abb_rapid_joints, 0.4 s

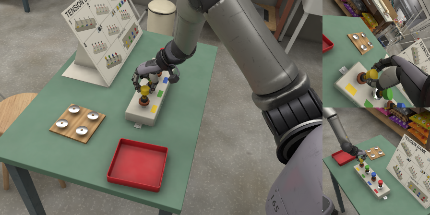R joints 140 22 -59 116 -73 44 52, 328 -488 117, 0 0 -100, 94 -34 0, 22, tips 13 21 104, 21 56 105, 5 56 105, -8 34 52. Torso joints 775. Base. Camera 399 200 724, -13 -70 -70, -99 9 10
MoveAbsJ [139.6,22.2,-58.6,116.3,-73.4,43.7,51.5], vmax, fine, tool0;
g_MoveTo 22.2;
Set_thumb [12.7,21.3,104.1];
Set_index [20.6,55.9,105.1];
Set_middle [5.3,56.2,105.1];
Set_ring [-8.4,33.9,52.3];
Set_torso [774.7];
Set_base [0.0,0.0,0.0];

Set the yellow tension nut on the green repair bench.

MoveAbsJ [143.6,18.3,-62.7,123.3,-74.8,45.7,49.8], vmax, fine, tool0;
g_MoveTo 7.5;
Set_thumb [14.5,36.9,99.9];
Set_index [18.5,46.8,103.2];
Set_middle [5.3,47.3,102.2];
Set_ring [-8.4,33.9,49.3];
Set_base [-0.1,0.2,0.0];
